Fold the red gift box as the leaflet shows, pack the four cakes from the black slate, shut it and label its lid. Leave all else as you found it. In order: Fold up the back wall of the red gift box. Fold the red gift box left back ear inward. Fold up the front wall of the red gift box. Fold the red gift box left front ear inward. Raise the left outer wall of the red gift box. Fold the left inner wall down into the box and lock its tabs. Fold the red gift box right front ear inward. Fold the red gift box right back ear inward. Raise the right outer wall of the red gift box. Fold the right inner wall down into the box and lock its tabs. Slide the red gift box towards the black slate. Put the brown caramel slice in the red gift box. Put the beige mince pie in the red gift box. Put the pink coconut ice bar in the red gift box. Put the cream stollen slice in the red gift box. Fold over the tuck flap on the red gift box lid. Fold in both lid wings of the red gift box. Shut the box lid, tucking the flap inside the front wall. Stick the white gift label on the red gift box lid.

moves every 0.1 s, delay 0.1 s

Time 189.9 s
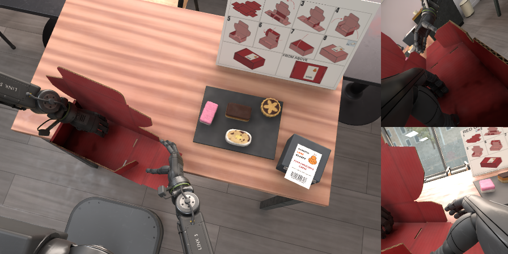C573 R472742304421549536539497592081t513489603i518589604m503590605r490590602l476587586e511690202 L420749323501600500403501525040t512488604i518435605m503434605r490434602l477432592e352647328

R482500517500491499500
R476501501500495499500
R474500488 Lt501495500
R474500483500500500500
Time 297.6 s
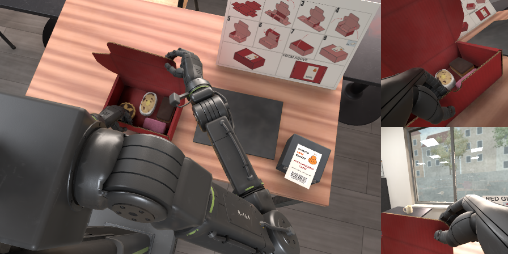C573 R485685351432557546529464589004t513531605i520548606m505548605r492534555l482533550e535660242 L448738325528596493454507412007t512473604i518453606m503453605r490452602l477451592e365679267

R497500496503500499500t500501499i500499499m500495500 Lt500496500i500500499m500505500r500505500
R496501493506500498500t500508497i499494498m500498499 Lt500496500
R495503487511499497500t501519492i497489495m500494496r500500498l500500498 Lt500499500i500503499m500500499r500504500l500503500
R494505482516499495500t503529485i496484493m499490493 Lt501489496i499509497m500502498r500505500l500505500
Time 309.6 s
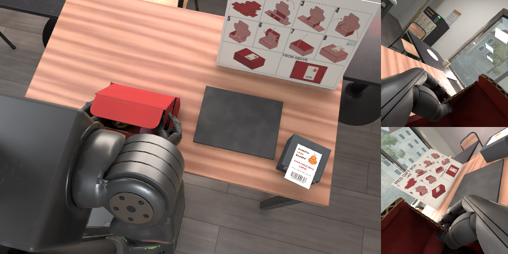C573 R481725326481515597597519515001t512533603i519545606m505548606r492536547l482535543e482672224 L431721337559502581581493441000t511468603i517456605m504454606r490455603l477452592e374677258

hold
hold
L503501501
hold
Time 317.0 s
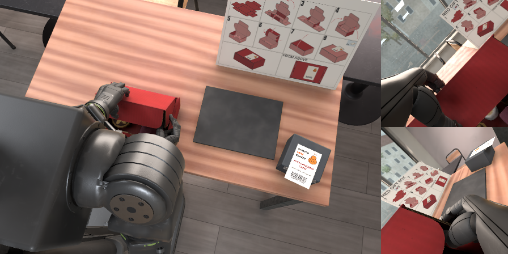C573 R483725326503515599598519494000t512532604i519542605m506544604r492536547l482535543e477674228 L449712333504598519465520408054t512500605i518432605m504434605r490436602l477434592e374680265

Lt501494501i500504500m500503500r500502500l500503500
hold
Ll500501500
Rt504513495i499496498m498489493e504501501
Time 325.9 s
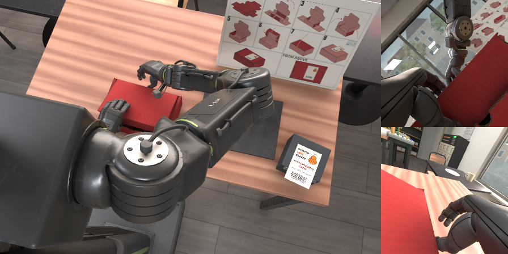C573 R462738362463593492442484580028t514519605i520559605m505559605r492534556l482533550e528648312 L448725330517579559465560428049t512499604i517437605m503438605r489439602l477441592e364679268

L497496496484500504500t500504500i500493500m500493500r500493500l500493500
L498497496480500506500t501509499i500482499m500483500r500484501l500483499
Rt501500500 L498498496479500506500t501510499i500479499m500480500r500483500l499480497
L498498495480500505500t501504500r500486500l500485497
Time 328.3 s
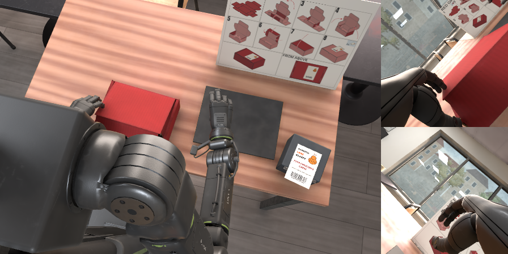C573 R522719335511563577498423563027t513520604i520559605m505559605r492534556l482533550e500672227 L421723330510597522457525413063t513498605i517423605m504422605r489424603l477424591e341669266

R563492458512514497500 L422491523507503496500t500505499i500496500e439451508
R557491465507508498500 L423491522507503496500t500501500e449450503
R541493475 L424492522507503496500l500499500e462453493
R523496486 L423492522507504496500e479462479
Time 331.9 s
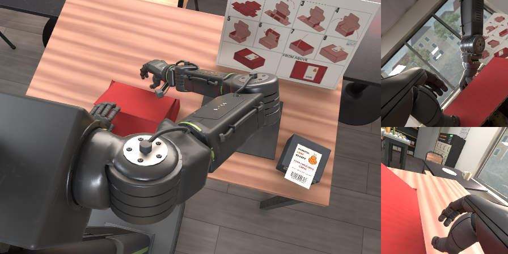C573 R463736361462592493445484582027t513520604i520559605m505559605r492534556l482533550e531648309 L445709321520574564465566434046t513490604i517431605m504431605r489431602l477429591e363669247

hold
hold
hold
Rt500500501
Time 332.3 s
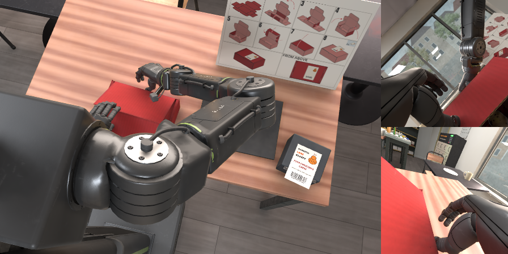C573 R461737360462592493445484582027t512520604i520559605m505559605r492534556l482533550e530650308 L445709321520574564465566434046t513490604i517431605m504431605r489431602l477429591e363669247

R499500498
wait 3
R499499498 L499499498
hold
R499499498
hold
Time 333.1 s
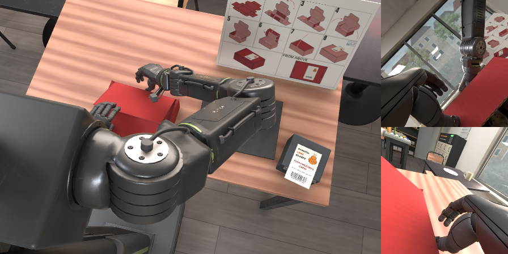C573 R460737359462592493445484582026t512520605i520559605m505559605r492534556l482533550e530650308 L445709321520574564465566434046t513490604i517431605m504431605r489431602l477429591e363669247

hold
hold
Rt501500499 L500503500
L501506501501499499500
L501510502504499499500
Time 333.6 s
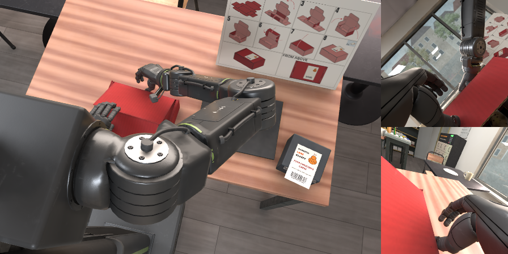C573 R460737359462592493445484582026t513521604i520559605m505559605r492534556l482533550e530650308 L445710321520574564465566434046t513490604i517431605m504431605r489431602l477429591e363669247

Rt501499500 L502512504507500498500
L502513507508500498500
L502512509507500498500
Rt501498501 L501509507505500498500
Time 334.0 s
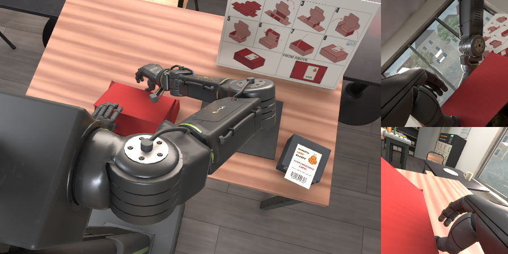C573 R460737359462592493445484582026t513520604i520559605m505559605r492534556l482533550e530650308 L446714323521569570467572439047t513491604i517431605m504431605r489431602l477429591e363673253

Lt500499501
hold
hold
Lt500498500
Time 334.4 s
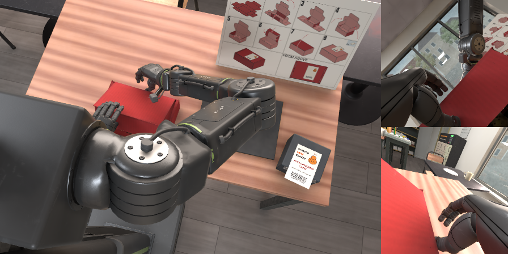C573 R460737359462592493445484582027t512520605i520559605m505559605r492534556l482533550e530650308 L446715324522567571467574441047t512491605i517431605m504431605r489431602l477429591e363674255

hold
L500501502499500501500
Rt501499500 L501503505496500501500t500498500
L501505508493501502500
L502507510491501502500t500498500
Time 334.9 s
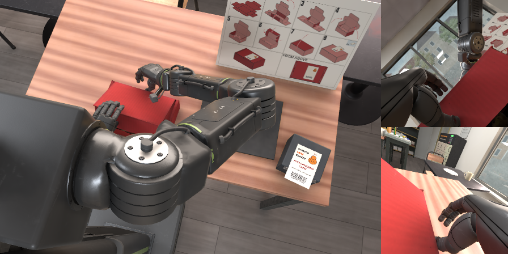C573 R460737359462592493445484582026t512520605i520559605m505559605r492534556l482533550e530650308 L447716326521570568466571438046t512490605i517431605m504431605r489431602l477429591e364674255

L502510510489501503500e508501499
L502515508488500504500e508503503
Rt502498500 L501518506489500504500t501497499e504505509
Rt503498500 L501520503492500502500e501506512
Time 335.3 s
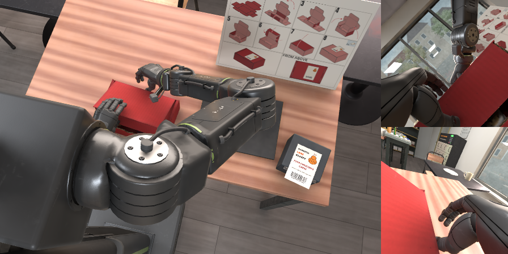C573 R461737359462592493445484582026t511520604i520559605m505559605r492534556l482533550e530650308 L447721328518579559463561430047t512491605i517431605m504431605r489431602l477429591e366675255

L500520500497500501500e499506514
L499519497502500499500t502496500
Rt504498500 L499514497505500498500
hold
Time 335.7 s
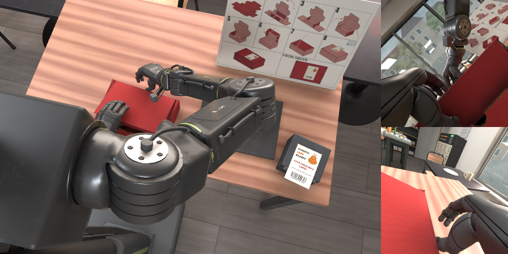C573 R461737360462592493445484582026t511520604i520559605m505559605r492534556l482533550e530650308 L447727328518580558463560429047t512491604i517431605m504431605r489431602l477429591e366676259

L499503499
hold
Rt504497501 Lt502496501
hold
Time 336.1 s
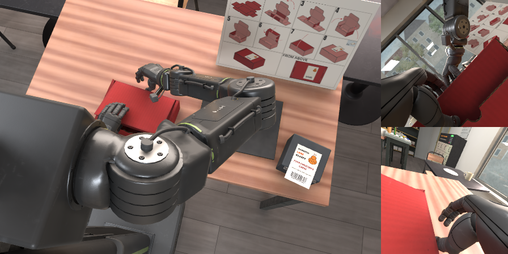C573 R461737360462592493445484582026t512520604i520559605m505559605r492534556l482533550e530650308 L447728327519579559464561430046t513490604i517431605m504431605r489431602l477429591e365677260

L500500500500500500500
Rt505498501 L499498500494501502500e498499497
L498496499488502504500e496497495
L498494499481503506500t501495500e495498497
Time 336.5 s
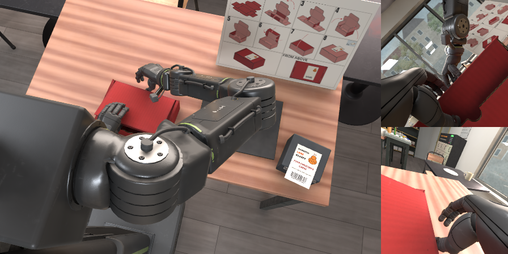C573 R461737359462592493445484582027t513519605i520559605m505559605r492534556l482533550e530650308 L447727327517582554462556427047t513490605i517431605m504431605r489431602l477429591e365676259

L498492499477502508500e497500502
L499492499474502508500e500503508
Rt503499500 L500494498474501508500e503505513
L500498496476502508500t499492499i500504500m500503500r500504500l500504500e505507515
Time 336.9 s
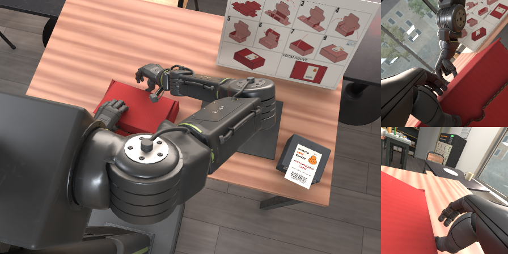C573 R460737359462592493445484582028t514519605i520559605m505559605r492534556l482533550e530650308 L446726327510595530457531415048t514491605i517430605m503430605r489431602l477429592e365677261

Rt502500500 L500501495479501507500r500505500l500505500
L499504494483501506500i500505500m500504500l500505500
Rt500501499 L499507494486501505500t499493499i500505500m500505500r500503500l500503500
Rt498501499 L499510494491501503500t500492499i500506499r500503500l500503500e502503510
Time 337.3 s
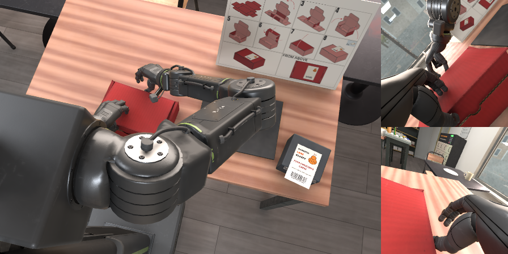C573 R460737359462592493445484582028t516519605i520559605m505559605r492534556l482533550e530650307 L446727325503600509455510411041t513486604i517432606m503432605r489436602l477435592e367679265

Rt497501500 L498512494494500502500t500491499i500507499m500505499r500503500l500503500e498502511
L498512495t500493499m500505499r500503500l500503500e495502511
L498511496498500501500t500497500m500504500r500503500l500503500e495502511
L498510497m500503500r500504500l500504500
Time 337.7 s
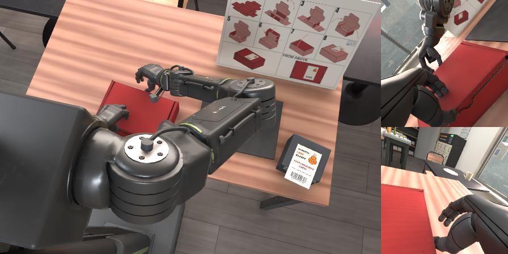C573 R460737359462592493445484582027t513520605i520559605m505559605r492534556l482533550e530650307 L445730323501600504454504411029t513479604i517437605m503437605r490439602l476438592e366679268

L499508498499500500500t500507501i500496501m500495501r500492500l500491500
L499505499t500510501i501494501l500491500
Lt500511501i501492501m500492501l501493500
Li501492500m500494500l501497500
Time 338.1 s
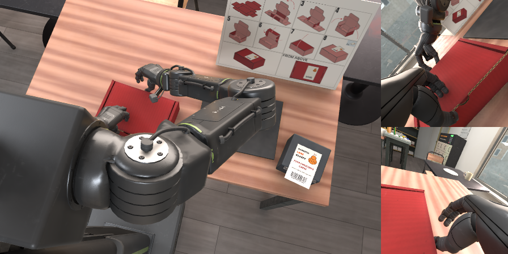C573 R460737359462592493445484582027t513520605i520559605m505559605r492534556l482533550e530650307 L445732323501600504454504411040t513487605i518435605m503433605r489433603l477431592e365679269

Lm500495500
Lt500501500i500494500
Li500495500r500499500
Rt501500499 L500498500i500495500
L499492500
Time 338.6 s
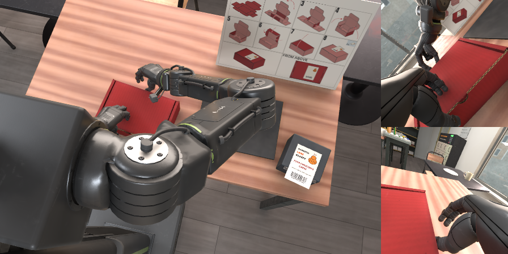C573 R460737359462592493445484582026t512520605i520559605m505559605r492534556l482533550e530650308 L445732323501600504454504411047t513490605i518431605m503430605r489431602l477430592e365679269

L499486500500501500500m500499501
Rt501499500 L499482499i500502500m500502500
L499484498500501500500i500504500
hold
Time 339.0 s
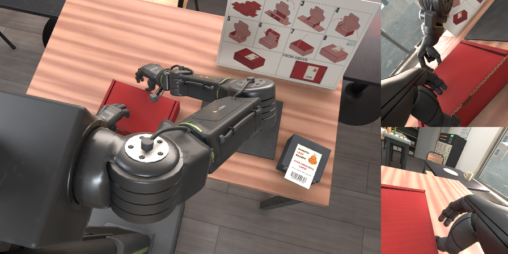C573 R460737359462592493445484582026t513521604i520559605m505559605r492534556l482533550e530650307 L445728323501600503454504411049t513490605i518428605m503430605r489431602l477430592e365679269

Rt500499501 Lm500501500
Rt500499501
hold
hold
R506495503t500498500i500503500m500503500 L484492504501501499500
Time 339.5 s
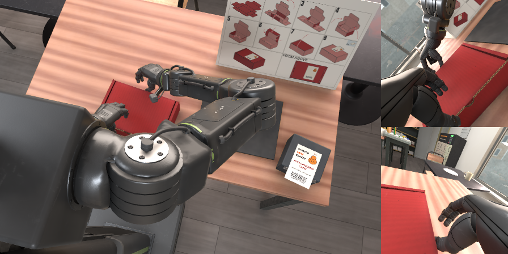C573 R460737359462592493445484582027t513519605i520559605m505559605r492534556l482533550e530650307 L445726323501600503453503412047t513490605i518431605m503431605r489431602l477430592e365679269

R515490506501500500500 L468486508502501499500
R529485503503502499500 L448485512504502498500
R541482496506505499500 L437488513506502497500e434474508
R551481485512511498500 L431491513507503496500e427465509
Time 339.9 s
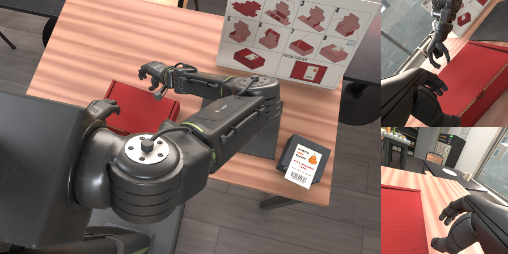C573 R466734361463593495446482582032t513517605i520562605m505561605r492534556l482533550e535647305 L434723326503600506452506412047t513490605i518431605m503431605r489431602l477430592e350675270

R557482476518517497500 L430493512508503495500
R558484471521520495500 L433494511507504496500
R556487471522521494500 L438495511507504496500
R553489471523521493500 L440495512507503496500
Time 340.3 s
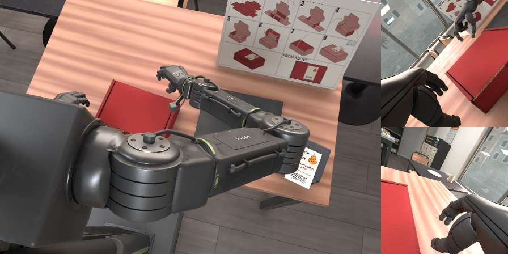C573 R483728354466592519460468586032t513517605i520562605m505562605r492534556l482533550e543655273 L411720331509599514450516415047t513490605i518431605m503431605r489431602l477430592e328660272

R554491469524523493500 L436496513507503496500
R557492465526526493500 L431495514508503496500
R561493460527528492500 L427495514508504496500
R563495455527529492500 L427495513508504496500
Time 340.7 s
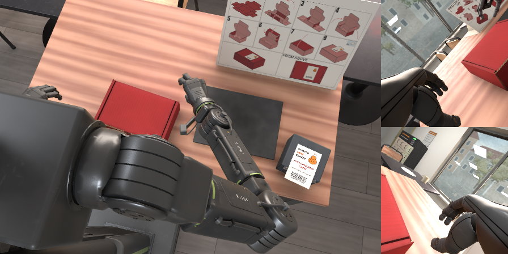C573 R499723347480584550479446581032t513517605i520562605m505562605r492534556l482533550e525666239 L390719336515597521448526419047t513490605i518431605m503431605r489431602l477430592e317644270

R565496452526529492500 L439496510507503497500
R565495452525527492500 L455498507505501498500
R566494454522524493500 L474499504503500499500
R567493457519520495500
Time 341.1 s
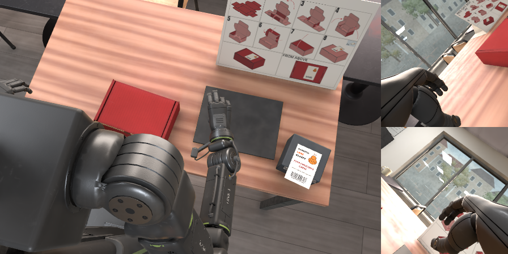C573 R521720333505566575495425566032t513517605i520562605m505562605r492534556l482533550e498672226 L371717339520594527446534423047t513490605i518431605m503431605r489431602l477430592e317639261

R567491461513514497500e491501498
R562491466
R544493476
R524496487
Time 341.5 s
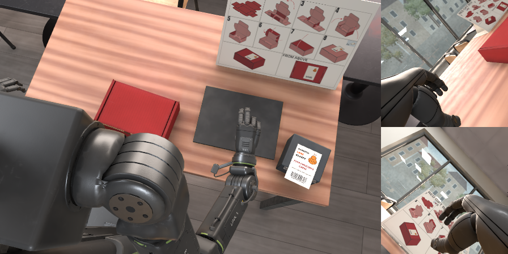C573 R542717321518554582501417555032t513517605i520562605m505562605r492534556l482533550e499671225 L370717340520594528446534423047t513490605i518431605m503431605r489431602l477430592e317639261

hold
hold
hold
hold
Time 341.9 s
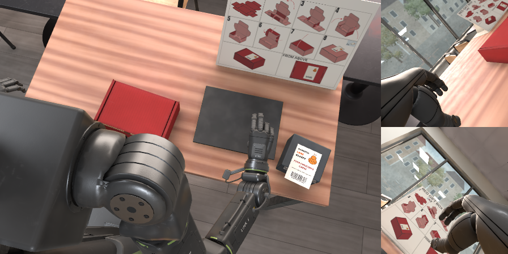C573 R545716319519554582502416555032t513517605i520562605m505562605r492534556l482533550e499671224 L370717340520594528446534423047t513490605i518431605m503431605r489431602l477430592e317639261

hold
hold
R502501501 L502500501
L502500502
hold
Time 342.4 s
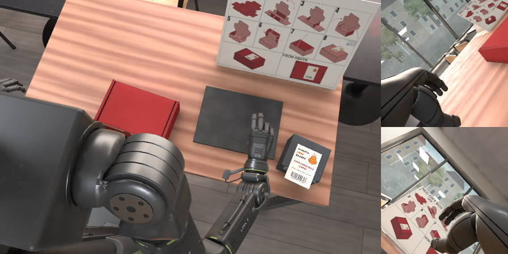C573 R546716319519554582502416555032t513517605i520562605m505562605r492534556l482533550e500671225 L370717340520594528446534423047t513490605i518431605m503431605r489431602l477430592e317639261

hold
hold
hold
B500500497
B500498486
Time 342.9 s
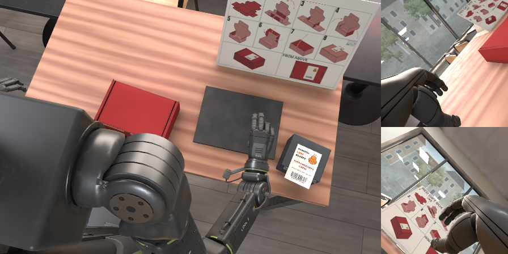C573 R546716319519554582502416555032t513517605i520562605m505562605r492534556l482533550e500671225 L370717340520594528446534423047t513490605i518431605m503431605r489431602l477430592e317639261

B500496471
R501501500 B499495455
B499494443
B499492435
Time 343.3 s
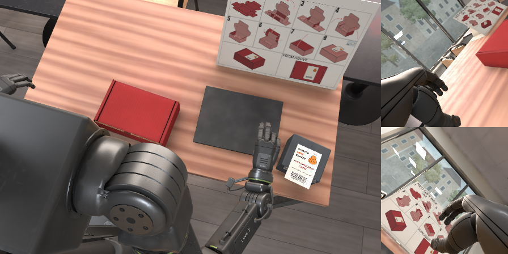C573 R553716307528554580507416554032t513517605i520562605m505562605r492534556l482533550e497671216 L380717345522594526439534429047t513490605i518431605m503431605r489431602l477430592e320639274

B499492430
B499492430
B499492434
B499493443
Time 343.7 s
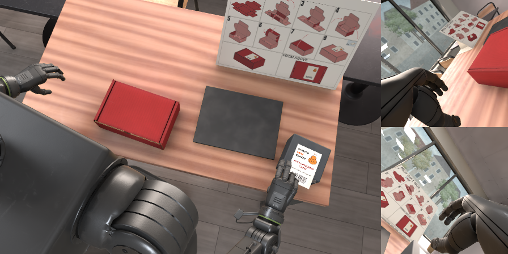C573 R563716279543554572518416552032t513517605i520562605m505562605r492534556l482533550e490671201 L402717352527594521425534443047t513490605i518431605m503431605r489431602l477430592e329639295

B500495455
B500497469
B500498485
hold
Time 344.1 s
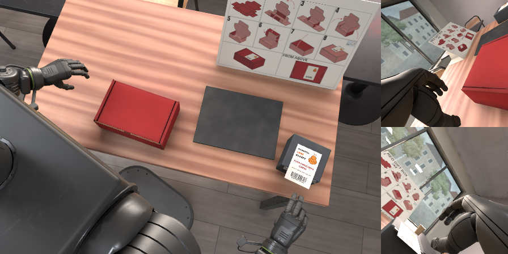C573 R567716262552554567524416549032t513517605i520562605m505562605r492534556l482533550e485671195 L416717354529594518419534452047t513490605i518431605m503431605r489431602l477430592e334639304

hold
hold
hold
hold
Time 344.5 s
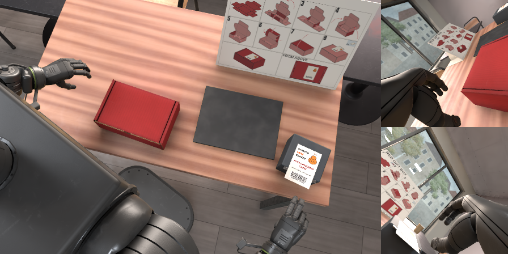C573 R567716262552554566524416549032t513517605i520562605m505562605r492534556l482533550e486671195 L415717354529594517419534452047t513490605i518431605m503431605r489431602l477430592e334639304

R504519507
R508537515500501500500
R511548521
R512547522
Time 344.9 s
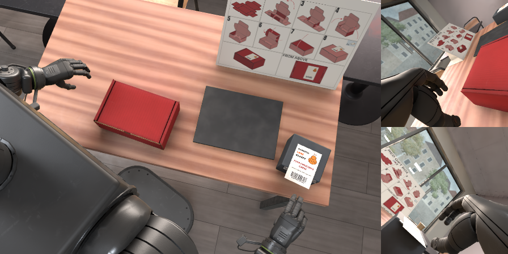C573 R569725265552553566524416548032t513517605i520562605m505562605r492534556l482533550e490675203 L415717353530594518419534452047t513490605i518431605m503431605r489431602l477430592e334639304

R508533516
hold
hold
R500501500
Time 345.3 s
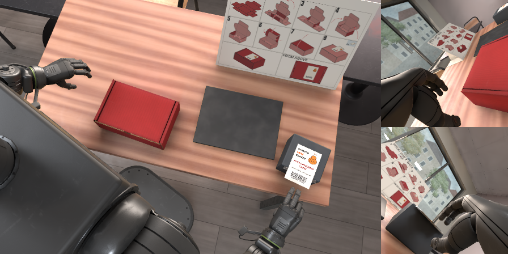C573 R571734269552554566524416549032t513517605i520562605m505562605r492534556l482533550e495678210 L416717354529594517419534452047t513490605i518431605m503431605r489431602l477430592e334639304

hold
hold
Re503498496
Re510494489
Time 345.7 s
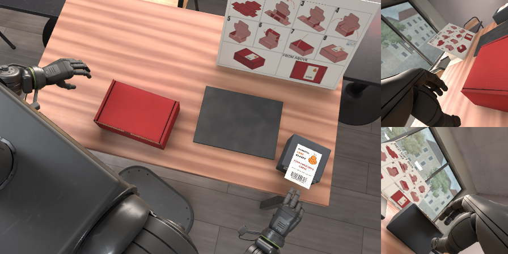C573 R571734269552554566525416549032t513517605i520562605m505562605r492534556l482533550e496678210 L416717354529594517419534452047t513490605i518431605m503431605r489431602l477430592e334639304

Re517490483
Re523488481
R500500499e526486482
Re528485484
